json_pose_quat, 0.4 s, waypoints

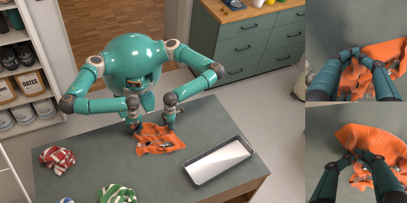R 440 -114 881, -1 0 -100, -1 100 0, 0, tips 0 -9 146, 12 4 147, -12 6 147. L 473 70 881, -1 0 -100, 100 -3 -1, 0, tips 0 2 145, 12 1 145, -12 -3 147. Base. Camera 1274 -280 2101, -62 20 -76, 32 95 -1
{"right": {"position": [0.440, -0.114, 0.881], "rotation": [0.005, 0.006, -1.000, 0.000], "gripper": 0.000, "thumb": [0.000, -0.009, 0.146], "index": [0.012, 0.004, 0.147], "middle": [-0.012, 0.006, 0.147]}, "left": {"position": [0.473, 0.070, 0.881], "rotation": [0.003, -0.717, -0.697, 0.001], "gripper": 0.000, "thumb": [0.000, 0.002, 0.145], "index": [0.012, 0.001, 0.145], "middle": [-0.012, -0.003, 0.147]}, "base": [0.000, 0.000, 0.000]}

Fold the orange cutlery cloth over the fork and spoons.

{"right": {"position": [0.440, -0.125, 0.882], "rotation": [0.003, 0.005, -1.000, -0.003], "thumb": [0.000, 0.016, 0.133], "index": [0.012, -0.016, 0.137], "middle": [-0.012, -0.014, 0.137]}, "left": {"position": [0.470, 0.081, 0.881], "rotation": [0.004, -0.717, -0.697, 0.001], "thumb": [0.000, -0.018, 0.132], "index": [0.012, 0.015, 0.138], "middle": [-0.012, 0.015, 0.138]}}
